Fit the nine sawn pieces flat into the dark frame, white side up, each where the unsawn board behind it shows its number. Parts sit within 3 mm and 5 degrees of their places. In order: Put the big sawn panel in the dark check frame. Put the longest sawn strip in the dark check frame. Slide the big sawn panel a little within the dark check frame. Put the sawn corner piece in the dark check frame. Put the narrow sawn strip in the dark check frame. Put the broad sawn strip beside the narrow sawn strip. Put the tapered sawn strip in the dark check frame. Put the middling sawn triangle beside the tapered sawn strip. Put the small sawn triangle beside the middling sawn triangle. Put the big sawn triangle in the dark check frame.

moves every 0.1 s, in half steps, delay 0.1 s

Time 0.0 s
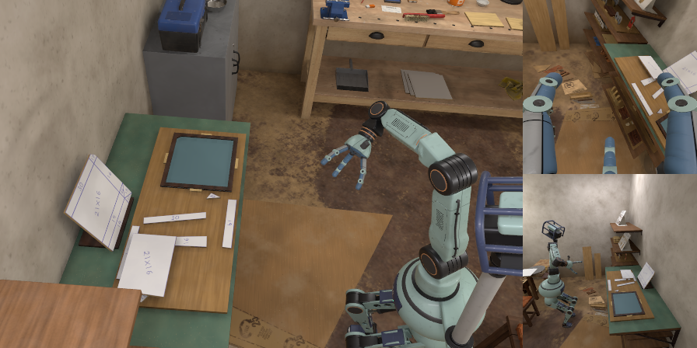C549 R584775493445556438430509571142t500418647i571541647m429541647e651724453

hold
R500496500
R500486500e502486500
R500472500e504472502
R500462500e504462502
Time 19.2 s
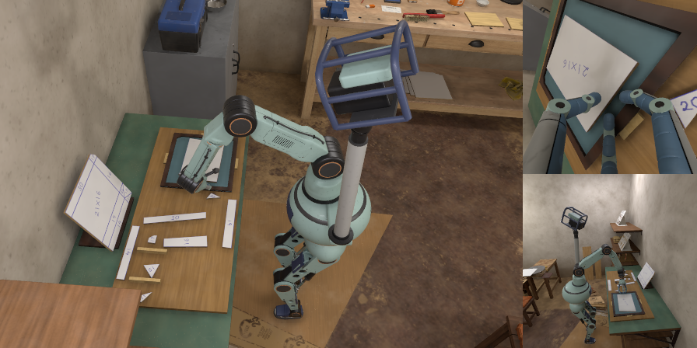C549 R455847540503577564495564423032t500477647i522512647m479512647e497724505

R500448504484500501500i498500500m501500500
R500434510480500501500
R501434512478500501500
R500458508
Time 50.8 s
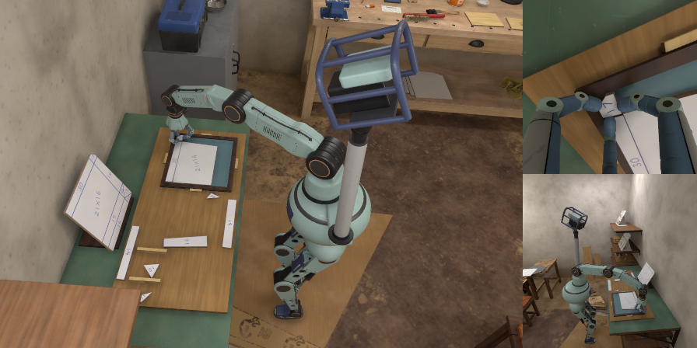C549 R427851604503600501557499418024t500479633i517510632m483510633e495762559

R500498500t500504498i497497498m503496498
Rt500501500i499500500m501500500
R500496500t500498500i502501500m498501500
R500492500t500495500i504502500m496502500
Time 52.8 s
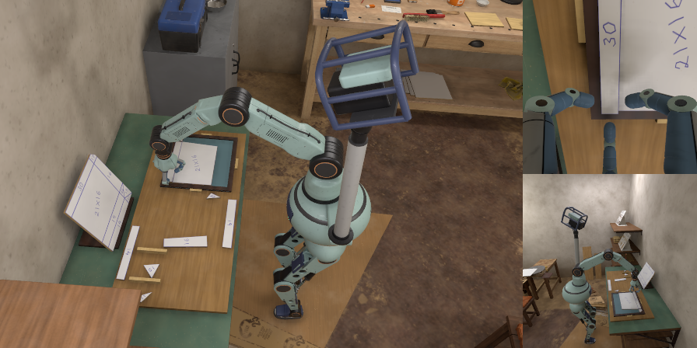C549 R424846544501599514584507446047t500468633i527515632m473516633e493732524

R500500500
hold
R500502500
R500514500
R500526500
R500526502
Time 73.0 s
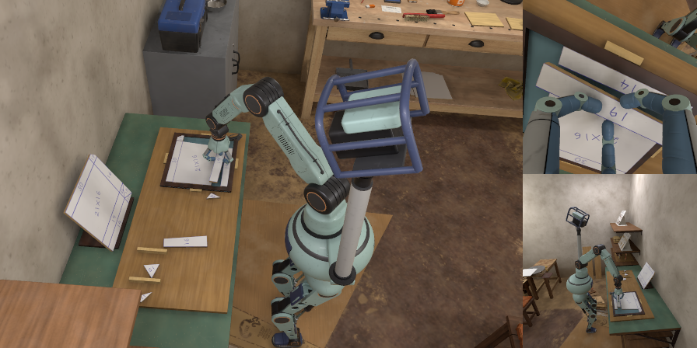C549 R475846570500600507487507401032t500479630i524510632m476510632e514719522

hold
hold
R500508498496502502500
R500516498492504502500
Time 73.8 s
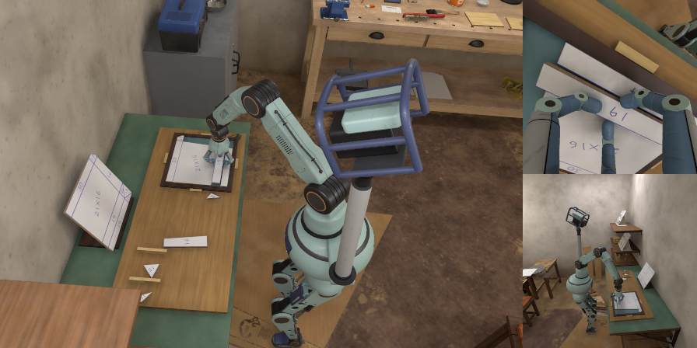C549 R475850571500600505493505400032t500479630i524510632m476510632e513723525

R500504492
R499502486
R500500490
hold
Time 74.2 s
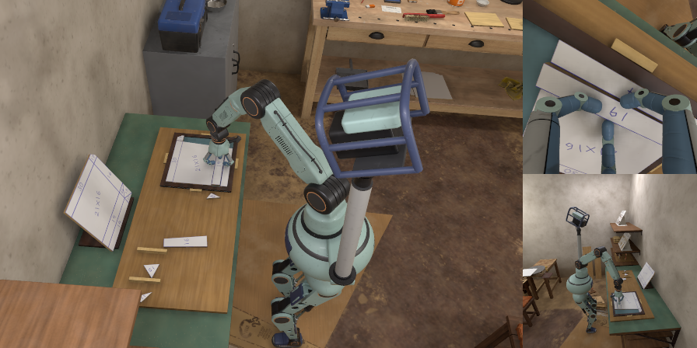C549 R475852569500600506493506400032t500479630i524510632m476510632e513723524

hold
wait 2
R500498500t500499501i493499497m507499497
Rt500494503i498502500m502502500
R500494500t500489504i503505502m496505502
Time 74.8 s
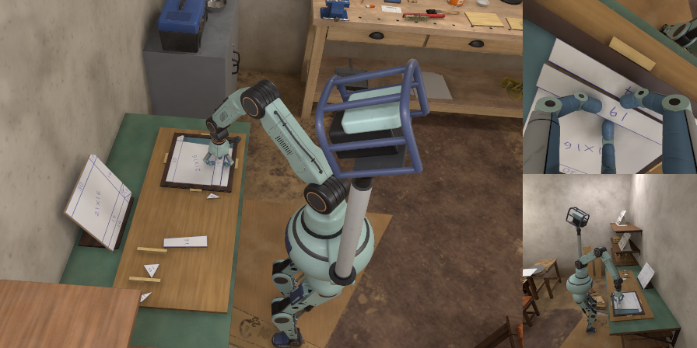C549 R474851569500600506493506400032t500479630i524510632m476510632e513723524

R500490500t500489504i505506503m494506503
R500482498i505505502m494505502
R498474494500502502500m497503501
R491464480506510508500m499501500
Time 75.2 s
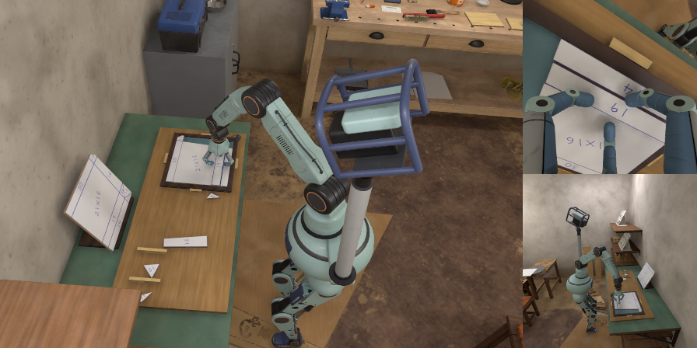C549 R474848569500600506493506400049t500467635i528516634m471516634e513722523

R482458465513518515500
R471458441515528527500
R463464422515536533500
R456472404505544530500
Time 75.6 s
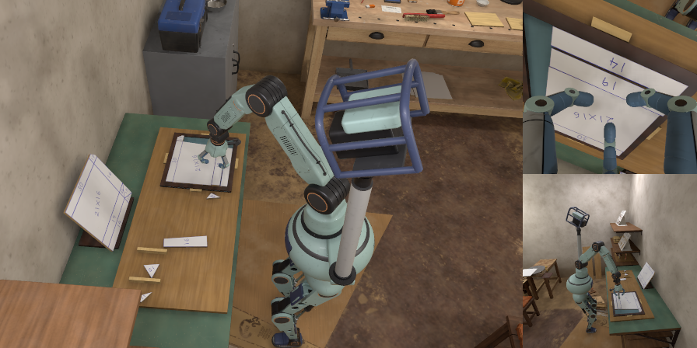C549 R469840559486598516475513404051t500467635i529517634m471517634e517712514

R451480390493546522500
R455486384485546517500
R459490382481546513500
R465494381478546511500
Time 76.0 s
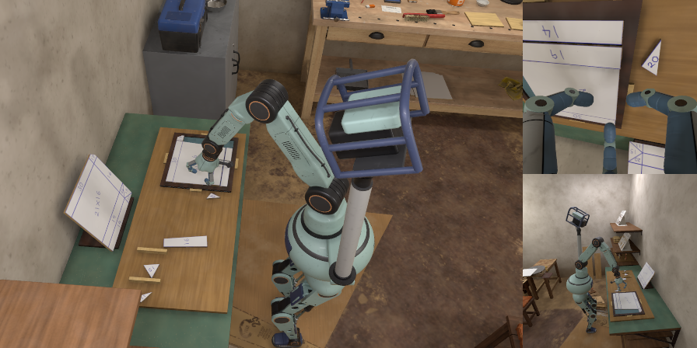C549 R458835532477596518439500421051t500467635i529517634m471517634e516704497

R471498377478544509500
R479500377478544509500
R485502377476544507500
R493506374476544503500
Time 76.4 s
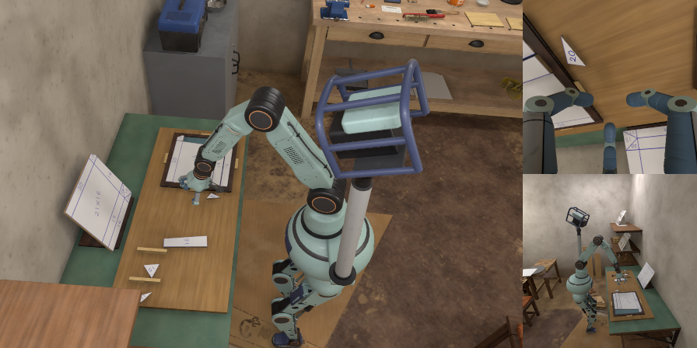C549 R453835509475596512419486442051t500467635i529517634m471517634e515703489

R497508374476544497500
R503514382479542485500
R507518394483538473500
R506522412488534464500
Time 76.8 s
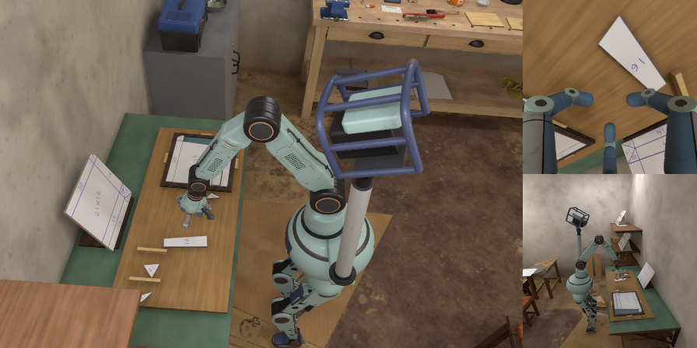C549 R453837483484599504405485473051t500467635i529517634m471517634e513703478

R507524432492528460500
R506522454495520470500
R505518472497512486500
R503510488
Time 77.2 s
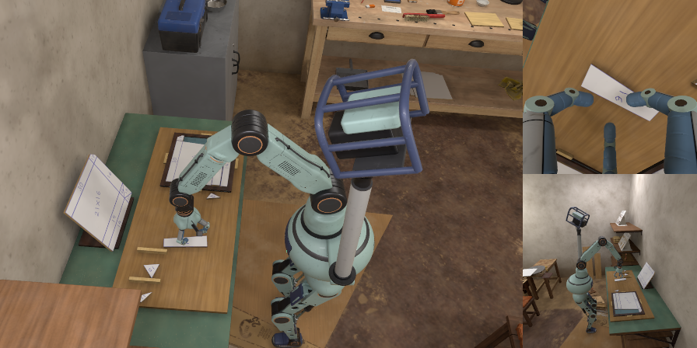C549 R455842469507600501401507492051t500467635i529517634m471517634e505711472

hold
R500500500500500500500
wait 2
R500522500t500499501i501501502m499501502
R500544500
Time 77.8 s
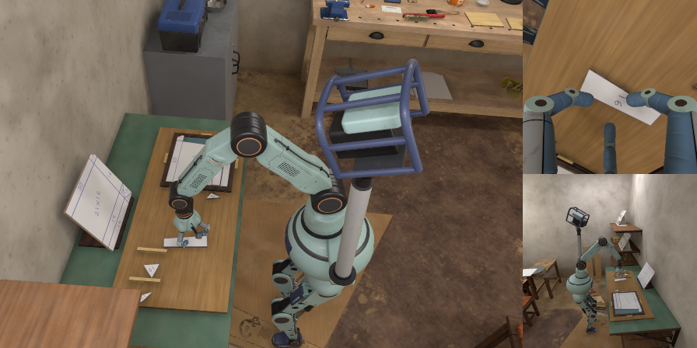C549 R455843468508600500401508493051t500467635i529517634m471517634e504712471

R500546502t500499500
R500538502t500499500
R500528500
R500516500t500500501
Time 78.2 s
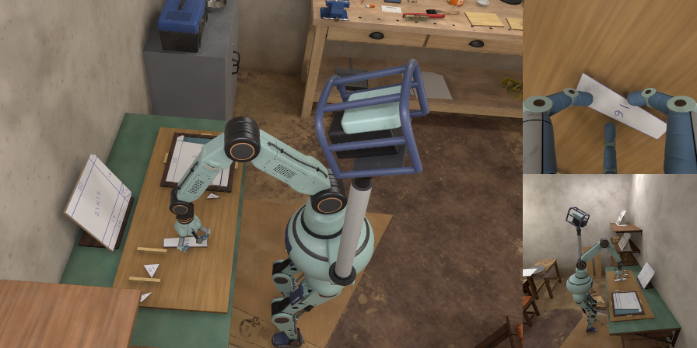C549 R455852468508600500401508493054t500466635i530518636m470518636e499718471

R500506500
R500506500
hold
Rt500499502
Rt500503499i496497496m504497496
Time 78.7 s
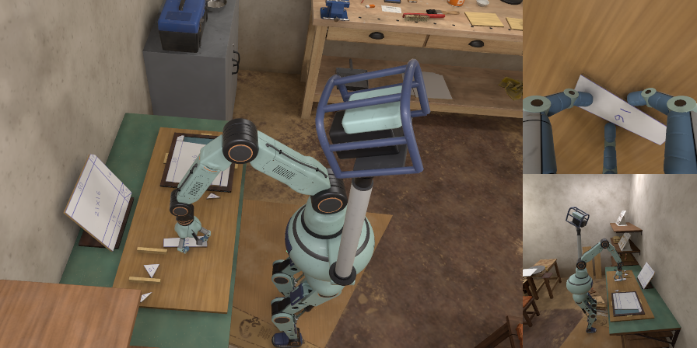C549 R455853468509600501401509493053t500466635i530518636m470518636e498719470

Rt500505498
Rm504498497
Ri497498499m503498499
Ri499500500m499501500
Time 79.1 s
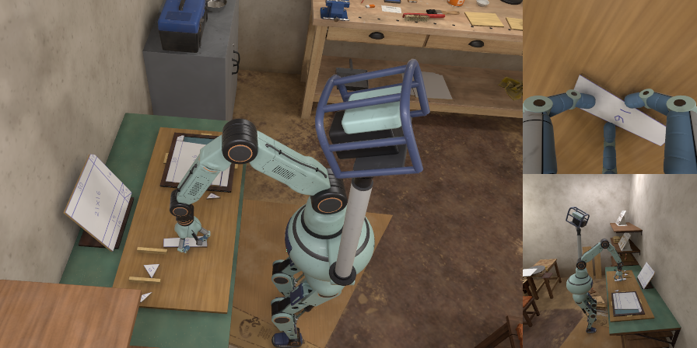C549 R455854468508600501401508493045t500470633i527515633m473515633e498719470

Rt500501500
Rt500498501i498499499m503499499
Rt500500501i494497497m506497497
Rt500503499i491496496m509495496
Ri491495496m510495496
Ri491496496
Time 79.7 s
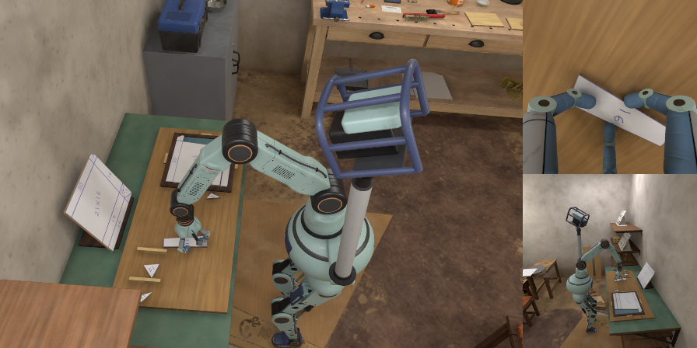C549 R455854468508600500401508493044t500471633i527514633m473514633e498719470

R500496500t500499501i498502500m503501500
R500490500i497502500m503502500
R500482504i496503500m504503500
R503474514
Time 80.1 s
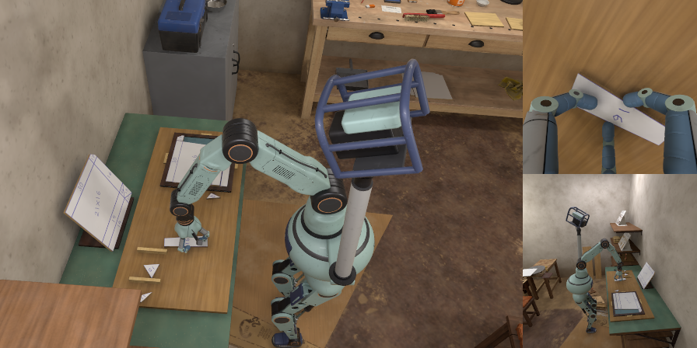C549 R455853468508600500401508493043t500472633i527514633m473513633e498718471

R504468538i495501499m505501499
R507466564500502500500m505500498
R510470592500504500500i494500498m506499498
R513474610500504500500
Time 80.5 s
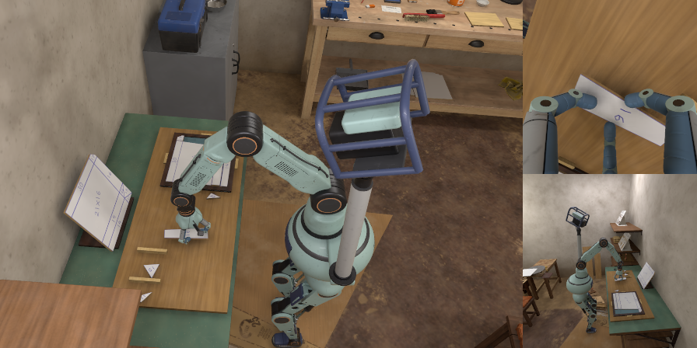C549 R456846479508600500400508494044t500472633i527515634m473516634e503713478

R511480622500504500500i494499497m507499497
R514484630502506498500i493499497
R514488632502506498500m507498497
R514492632502504500500i492498496m508498496
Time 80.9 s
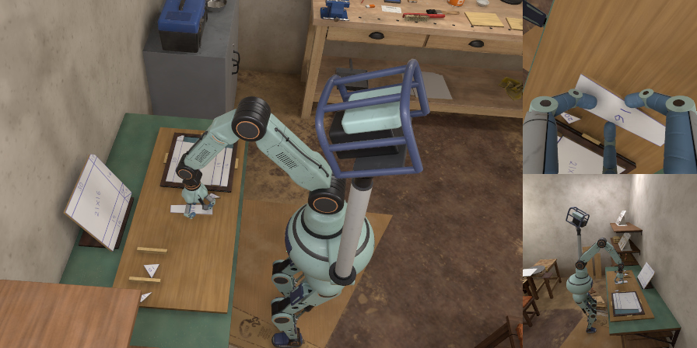C549 R460841505508600500400508498044t500472633i527515634m473515634e506711492

R514496632502504500500
R514498632502506500500i491498496m509498496
R514498634502506500500i491498496
R516500633502504500500i490498496m510498496
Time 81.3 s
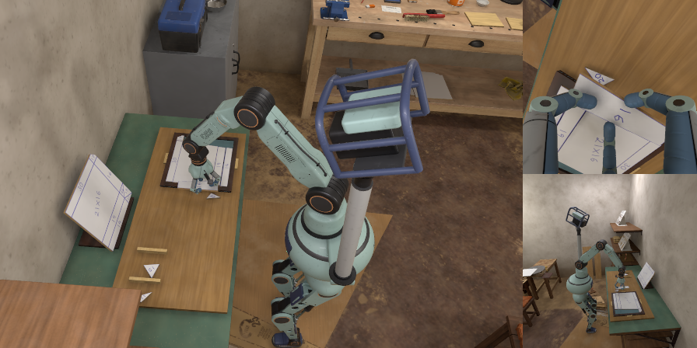C549 R462840531508600499400508501044t500472633i527515633m473515633e508714503

R514502634502504500500
R514506632502506500500i489498495m510498495
R514508632502506500500m511498495
R514508630500504500500
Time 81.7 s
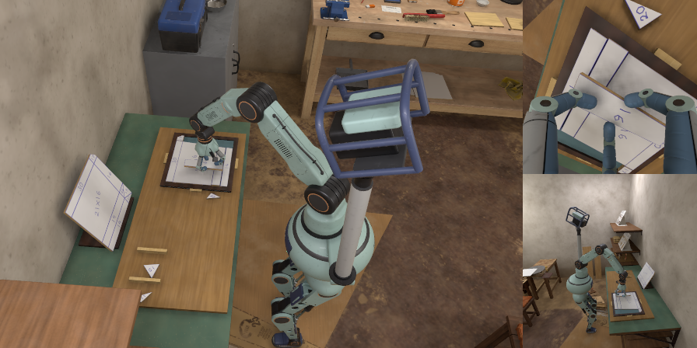C549 R466841560508600499400508505043t500472633i527515633m473514633e510721518

R513510624500504500500i488498495m512498495
R513512620502506500500
R510514600i487498494m513498494
R507516580502502500500
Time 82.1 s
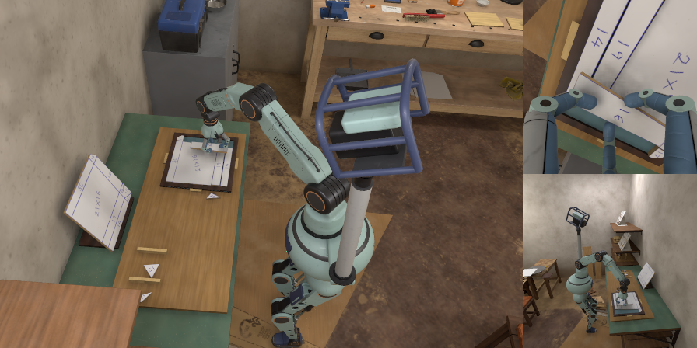C549 R469843590509600498401509509043t500472633i527515633m473514633e512738535

R504518554502502500500
R503518534i486497494m514498494
R501510514
Ri485497493m515498493
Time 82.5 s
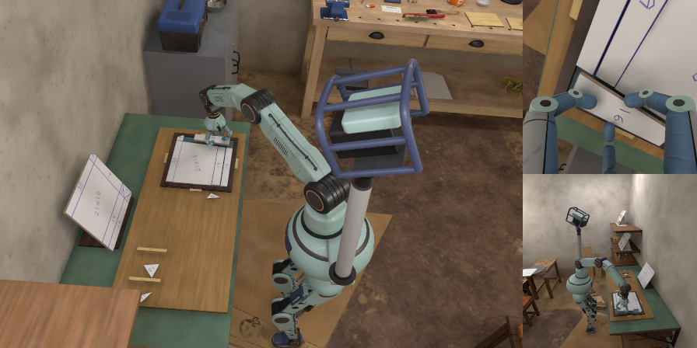C549 R470847600509600498401509510043t500472633i527515633m473514633e512745540

hold
R500500500i484497493m516498493
hold
R500502500i484497492m516498492
R498508502i483497492m517498492
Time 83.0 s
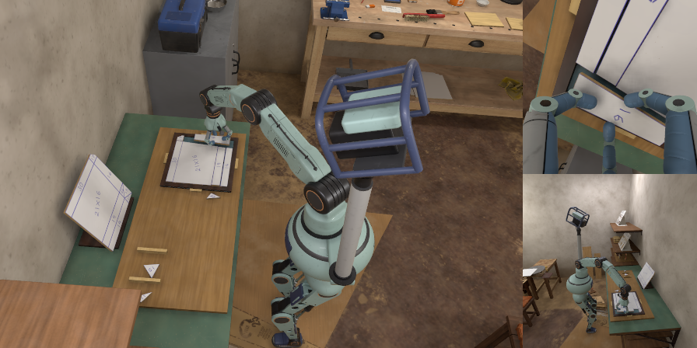C549 R470847601509600499401509510043t500472633i527514633m473514633e512745540

R498514502500498502500
R498516502498498502500
R500514500496500500500i482497491m518498491
R500512500494500500500
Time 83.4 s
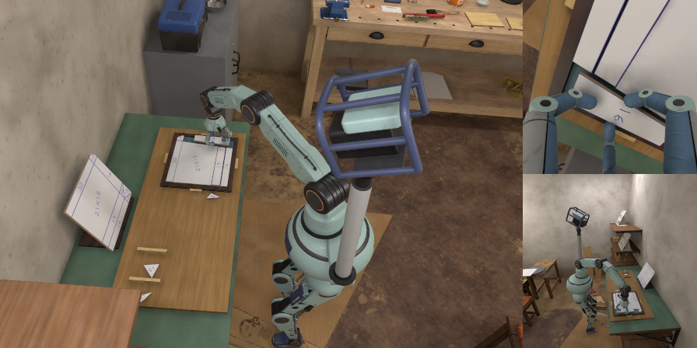C549 R470849601508600499401508509043t500472633i527514633m473514633e512747541

R496508500494500500500i481497491m519498491
R482504501
R466502503i480497490
R456500504m520498491
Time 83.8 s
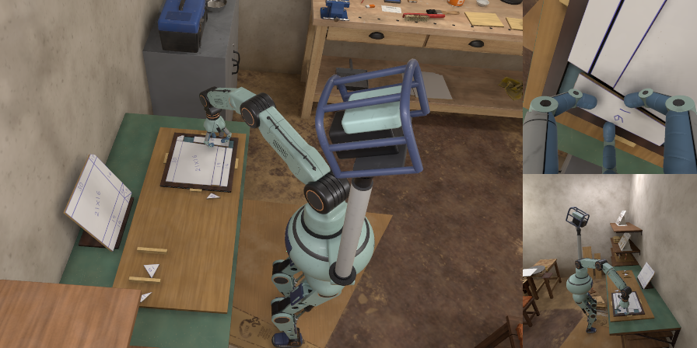C549 R468851601508600495401508509043t500472633i527514633m473514633e511752542

R458500504m520498490
R466500503i479497490m521498490
R476500503i479497489
R486500501
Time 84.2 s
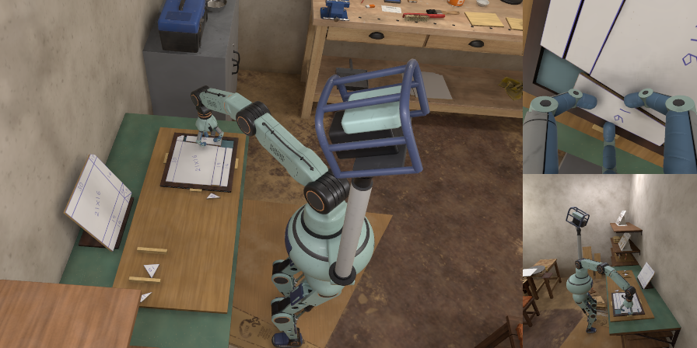C549 R459851602508600495401509509043t500472633i527514633m473514633e508764542

R492500500i478496489m522497489
hold
Ri477496488
hold
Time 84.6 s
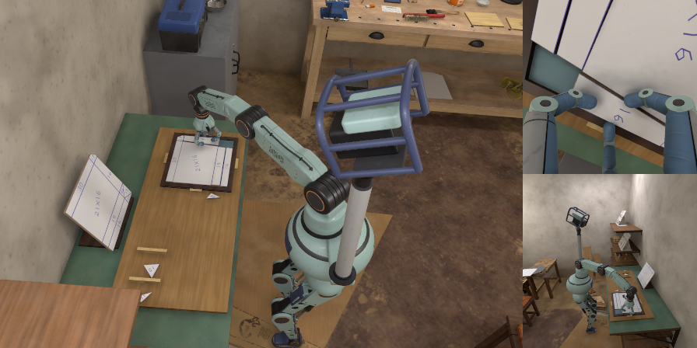C549 R458851602508600495401508509043t500472633i527514633m473514633e508765542

Rm523497488
Rt500495501i481500494m519501494
R500498500t500492506i482502499m517503499
Rt500492506i483502500m516503500
R500500500i485502500m515502500
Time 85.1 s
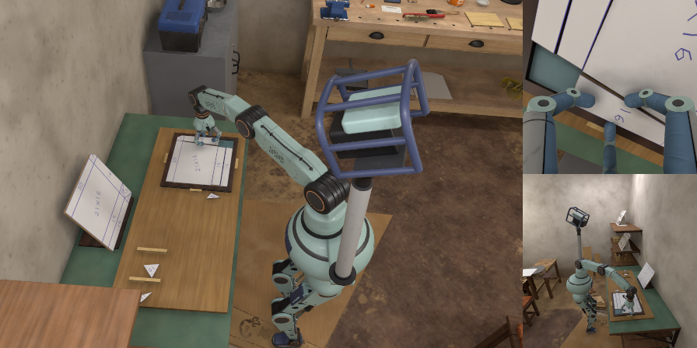C549 R458851602508600495401508509047t500467635i526516635m473516635e508765542

R498502500i487502499m514502499
R498502500t500497501i488502498m513502498
R498498500500500500500t500499500i489503498m511502497
R500488498i491503498m509502497
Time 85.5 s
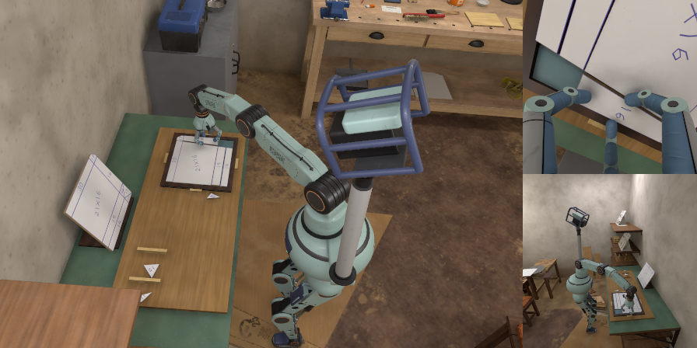C549 R458850602508600495401508509051t500462639i526517639m474518640e508764542

R500476492502504500500i492502498m508502497
R505466474504518500500i496500498m504500498
R512464451506534500500i510499501m490499501
R519468427510552502500i513499502m487499502
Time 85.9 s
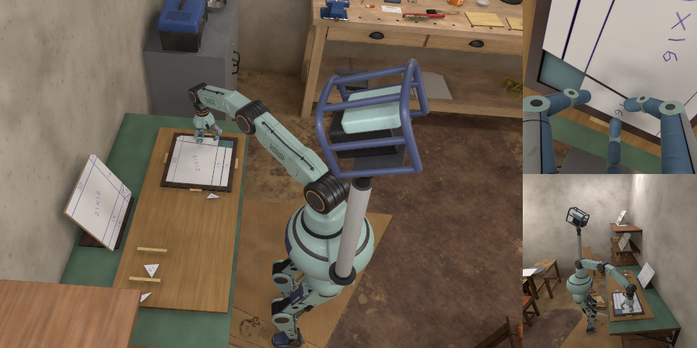C549 R458844598507600496402508518046t500462639i520520638m480520638e508749538

R524476405512568501500i511500501m489499501
R529484391512576503500m494500501
R531492387512580505500
R531498387510580506500
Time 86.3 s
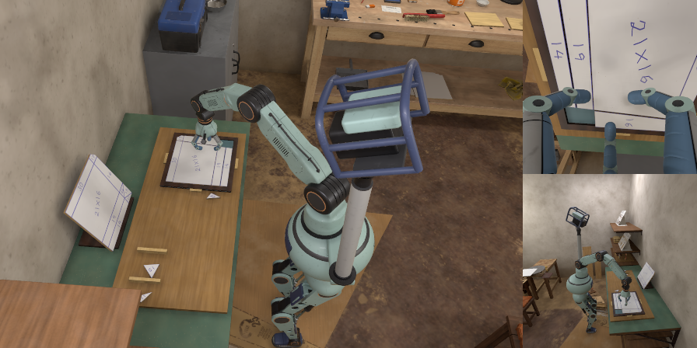C549 R463840578504600503424501565059t500462639i532519639m468519639e511724523

R531502387510580506500
R529506391510578508500
R526510399508572510500
R522514415506560510500
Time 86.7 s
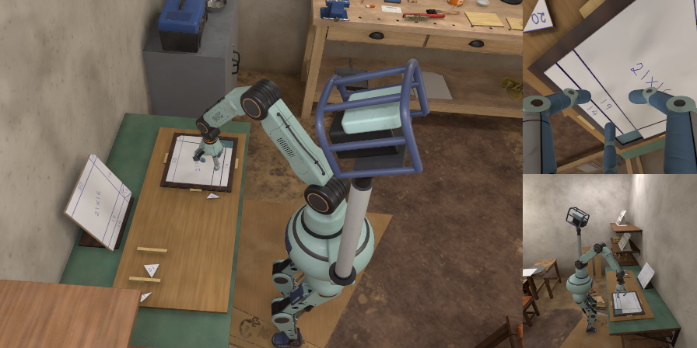C549 R469840554502599511472490596059t500462639i532519639m468519639e513712510

R517518433504548508500
R512518455502532504500
R507516476500518502500
R502510490500508500500
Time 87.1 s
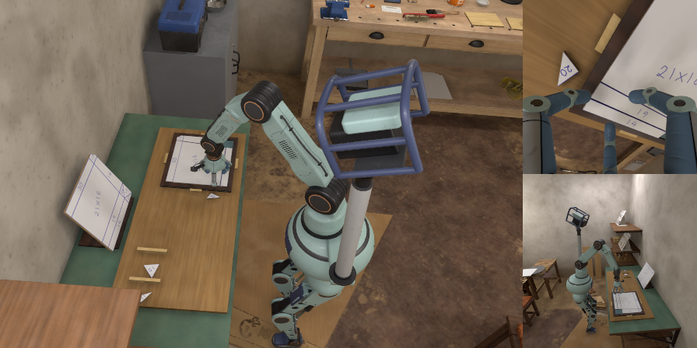C549 R473843542501599514502486599059t500462639i533519639m468519639e513710505

hold
R500500500
hold
R500500498t500504498i494496493m506496493
R498500490496496500500t500514493i490494493m510494493
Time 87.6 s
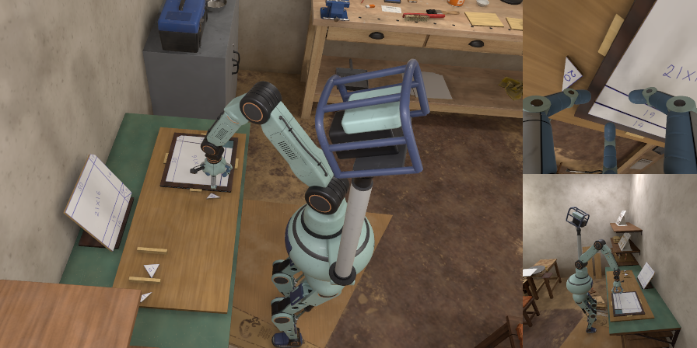C549 R473845540501599514506486599059t500462639i533519639m468519639e512711504

R497500480494492500500i490494495m509494495
R495502472492490500500t500507496i492495498m508495498
R495504466492488498500i495497500
R495504466492486498500t500501500i497498500
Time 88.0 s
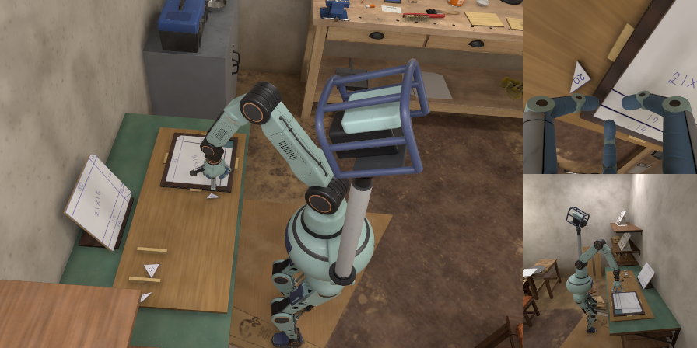C549 R472845536500599510501490599034t500475633i522513633m478512633e512710504

R495504466490486500500t500502500
R495506468490488500500t500503500m501500500
R495510468492490500500t500504499i498499499m502499499
R493516472494490500500t500505498i495497497m505498497
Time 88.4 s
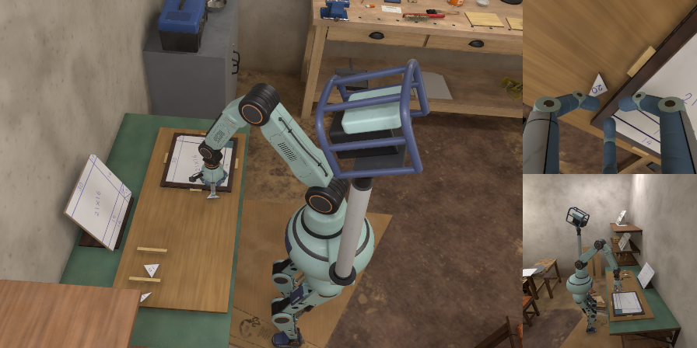C549 R471846529500600504491496600028t500477633i519511633m481511632e511711502

R495522480494492500500t500501499i498499499m502499499
R498528490t500499501i501501501m499501501
R500530498
R500522500i502501501
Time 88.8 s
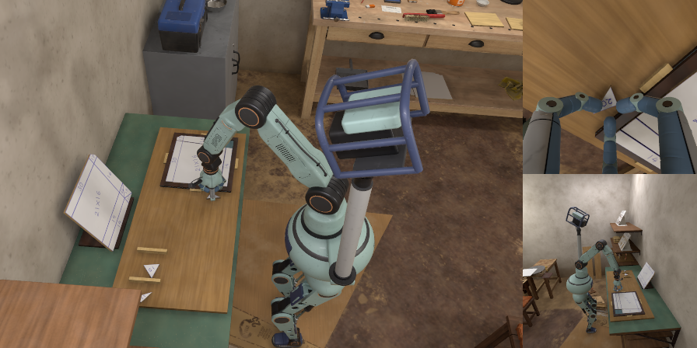C549 R470851524500600500485500599023t500480632i516510631m484510631e508713502

R500514500
hold
hold
Rt500502500i499500500
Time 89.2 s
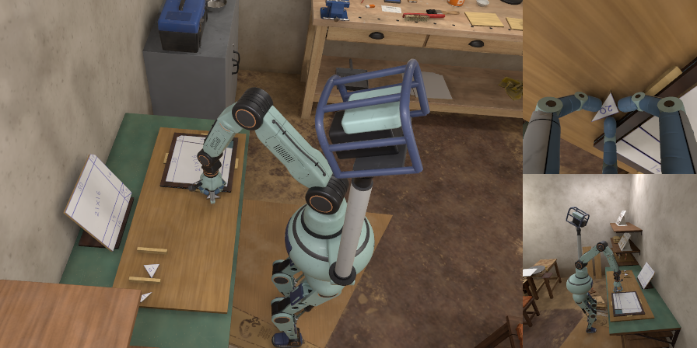C549 R470854524500600500486500599026t500479632i518511632m482511632e506716503

Rt500505500i496498500m504498500
Rt500505500
Rt500504500i496497500m504497500
Rt500499500i500499500m500499500
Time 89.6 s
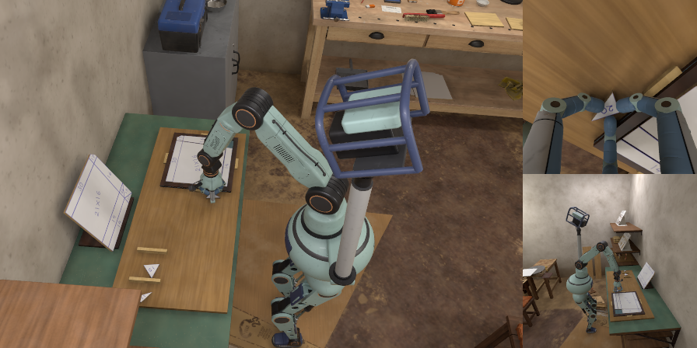C549 R470854524500600500486500599019t500483633i515509633m485510633e506715503

Rt500502498i497498497m503498497
Rt500504496i494496495m506496495
Rt500506496i492496495m508495495
hold
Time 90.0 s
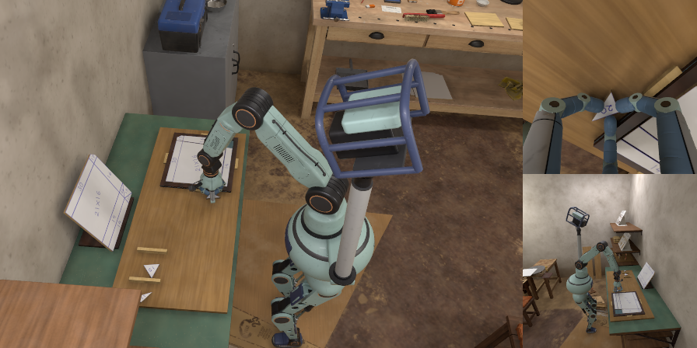C549 R470854524500600500486500599019t500482632i515509632m485510632e506716503

R500498500m506495496
R500494500
R500486502500498500500
R500478504500494500500
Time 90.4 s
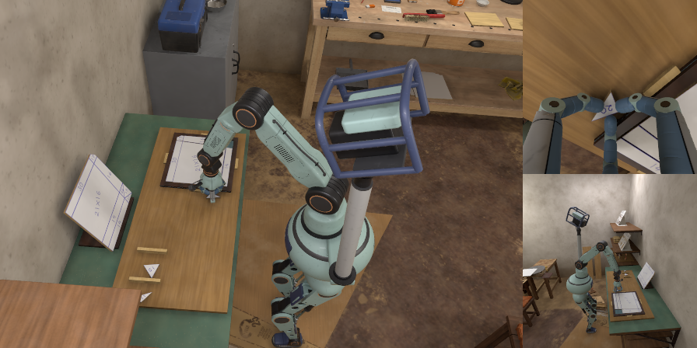C549 R470853524500600500485500599019t500482633i515509632m486510632e507715503

R503470520500484500500
R504464544500468500500
R505466568500448500500
R504472588500430500500
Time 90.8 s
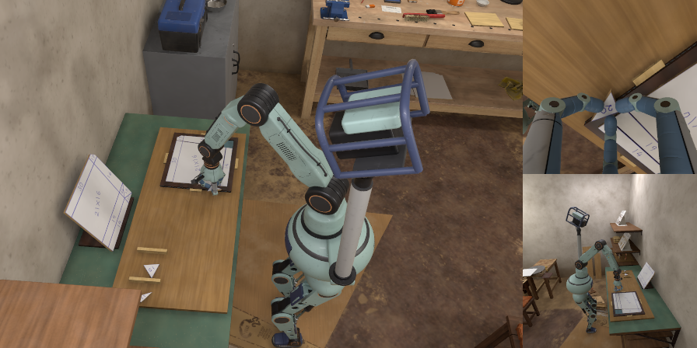C549 R470846531499600500468500595019t500482633i515509632m486510632e510712504

R504480600500422498500
R507488606500418500500m506494495
R507492608500414500500
R507496606502416500500
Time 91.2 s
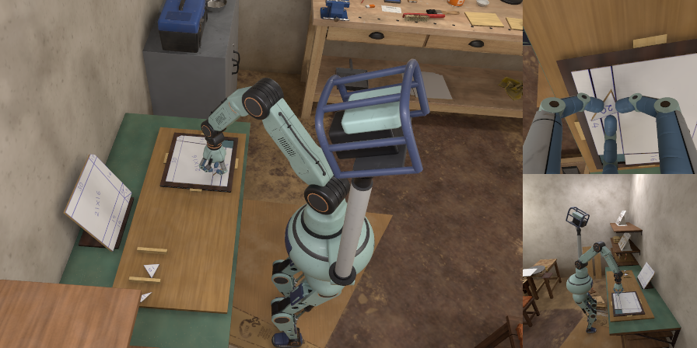C549 R472842552500600499421501561019t500482633i515509632m485509632e514714513

R507500608502416500500
R507504606502416500500
R507508604502416500500
R506512602500418500500m505493496
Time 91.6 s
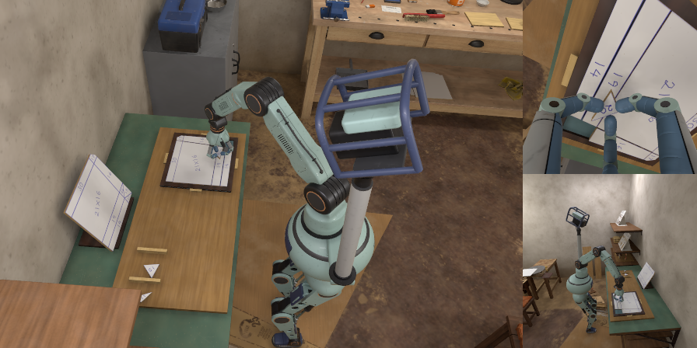C549 R473842579500600499400500494019t500482633i515509632m485509632e515724528

R506516592500426500500
R505518578502438502500
R504520554502456502500
R503520534502472500500
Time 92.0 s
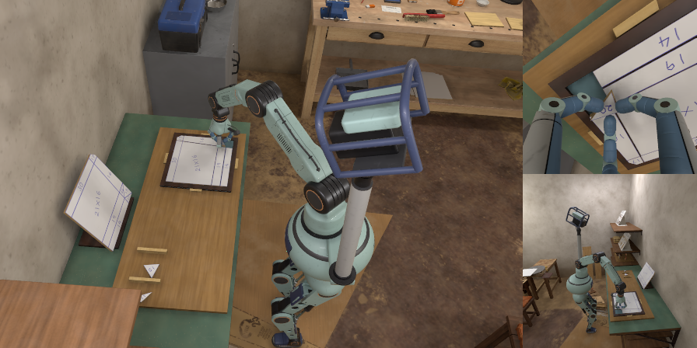C549 R475846595500600499412500453019t500482633i514509632m485509632e516733536

R501516516502484500500
hold
R500500500i494495496
hold
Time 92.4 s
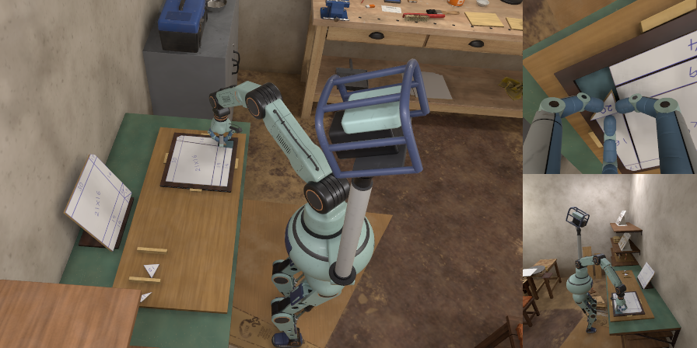C549 R475848598500600500417500444019t500482633i514509632m485509632e516737539

hold
R500502500500502502500
R502504500502502506500
R504506500504500506500
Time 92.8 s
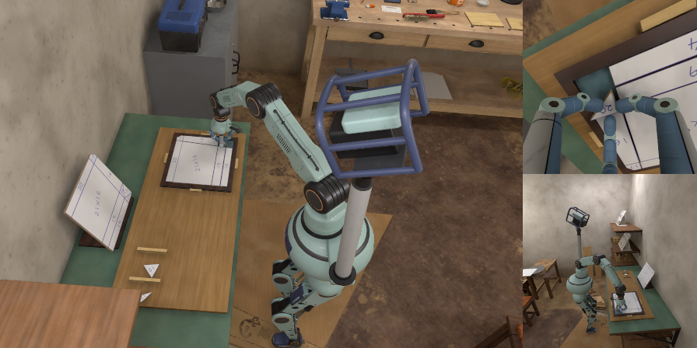C549 R475849598499600500417499444019t500482633i515509632m485509632e516737539

R502508498
R500508496498500500500
R498506496
R496506498496500500500
